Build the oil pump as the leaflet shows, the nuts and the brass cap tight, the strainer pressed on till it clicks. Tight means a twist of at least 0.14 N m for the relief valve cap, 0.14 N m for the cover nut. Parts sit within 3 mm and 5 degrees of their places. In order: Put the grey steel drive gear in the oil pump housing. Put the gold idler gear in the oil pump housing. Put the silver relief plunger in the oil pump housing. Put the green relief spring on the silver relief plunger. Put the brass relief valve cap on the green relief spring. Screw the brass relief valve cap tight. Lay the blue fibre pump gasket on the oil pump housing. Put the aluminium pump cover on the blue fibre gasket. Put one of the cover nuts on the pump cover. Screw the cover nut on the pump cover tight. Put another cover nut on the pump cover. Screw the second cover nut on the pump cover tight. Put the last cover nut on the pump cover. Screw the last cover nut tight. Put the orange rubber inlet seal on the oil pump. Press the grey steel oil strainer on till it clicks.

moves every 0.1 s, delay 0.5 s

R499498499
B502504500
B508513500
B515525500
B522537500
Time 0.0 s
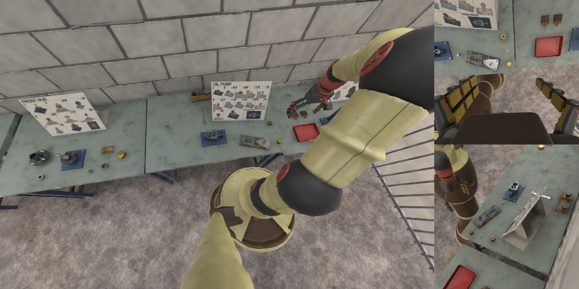C568 R613666361500600500599500511132e566537289

B527545500
B530549500
R501499498 B530550500
B528548500
B524541500
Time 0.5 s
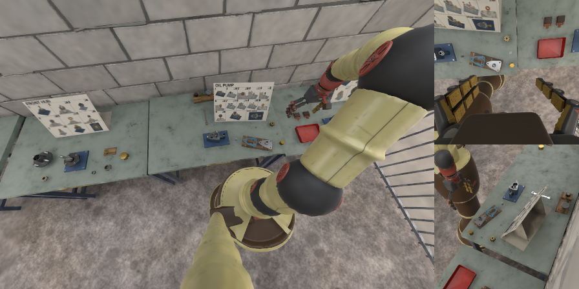C568 R611666362499600500599501511132e565537289

B518530500
B511518500
hold
hold
hold
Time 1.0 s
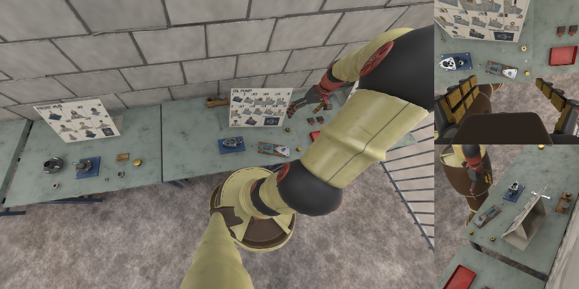C568 R614666361500600500599500511132e570537287

hold
hold
hold
hold
hold
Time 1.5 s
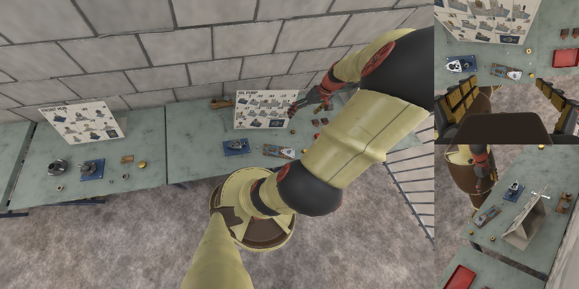C568 R614666360500600500599500511132e566537288

hold
hold
R494499502500499500460
R487500507500497500460
R476502515500494500460
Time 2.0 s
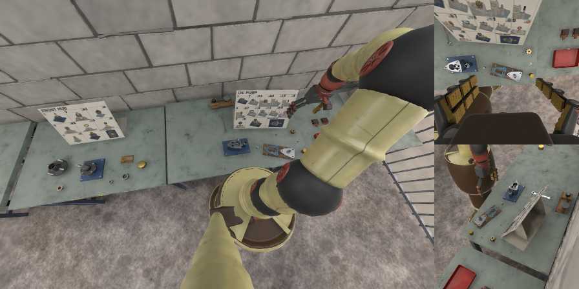C568 R613666361500600500599500511132e566537289

R466502521500491500500
R457500527500488500500
R451499531501487500460
R449498532501486500460
R448497532501486501460
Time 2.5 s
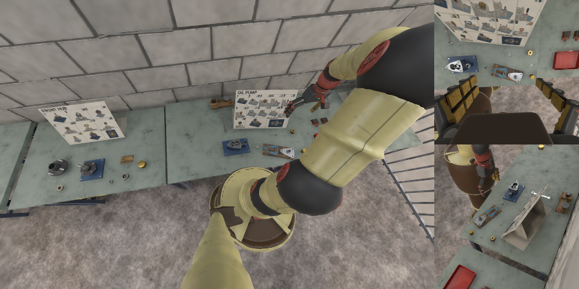C568 R610667364500600500599500514132e565537290

R448497532501487501460
R448498532501488501460
R448499532500488501462
R449499533500488501500
R449501533501488501500
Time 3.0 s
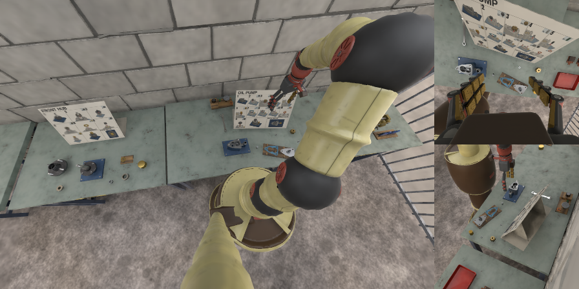C568 R586667380501600499593499537102e559539297

R449504533501489501500
R449507533501490501500
R450509533501490501500
R452512532501491501500
R453516532501492501500
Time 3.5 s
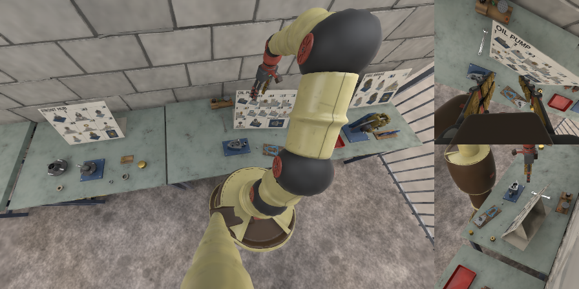C568 R558667399501600499582499557056e550543308

R454520532501492501500
R456525532501493501500
R459530530501494501500
R462534529501494501500
R466539527501495501500
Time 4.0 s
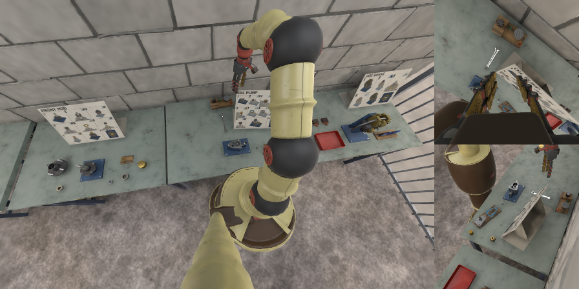C568 R531673417501600499571500571050e539553323

R469543526502496501500
R473547523502496501500
R477549521501497501500
R480553519501497501500
R484554517
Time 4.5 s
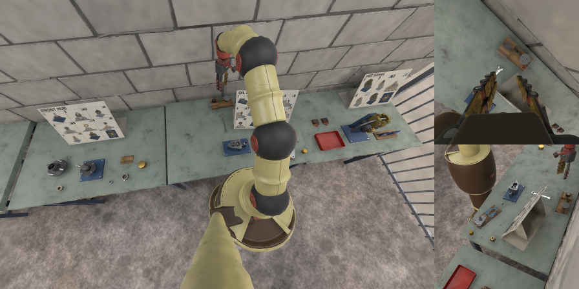C568 R508689434501600499561500579050e528572340

R489549514502499501500
R493541511502499501500
R497529506
R499517503
R501506501
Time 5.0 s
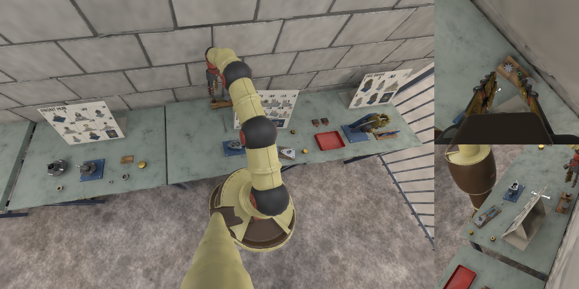C568 R494717446501600499556501583050e519599353

R502501499
hold
hold
hold
hold
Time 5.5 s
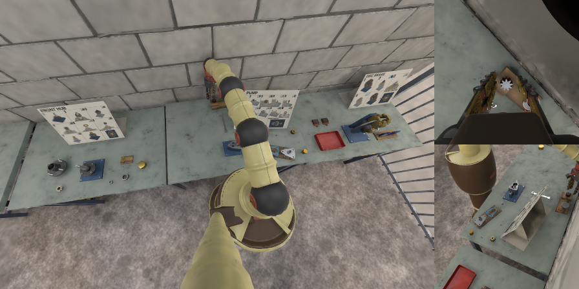C568 R490734451501600500555500583050e516620358

R502497497
R503496496
hold
hold
hold
R503498497500499500500
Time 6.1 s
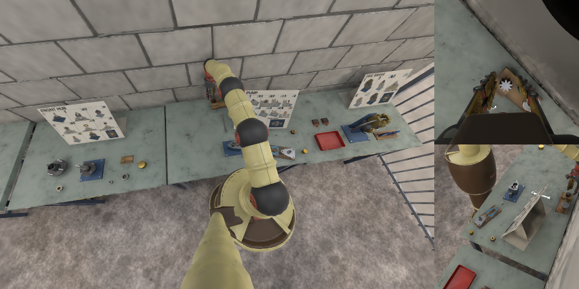C568 R490734451500600500555500583050e516621358

R506499494500497500500
R509501492500495500500
R511503490500494501500
R510506491500494501500
R506507495500495500500
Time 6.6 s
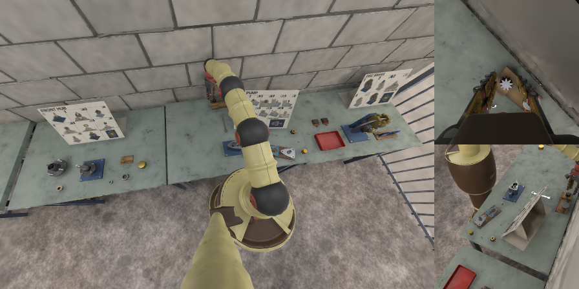C568 R490734451500600500555500583050e516620358

R503507498
R501506499
hold
hold
R502497498500500500476
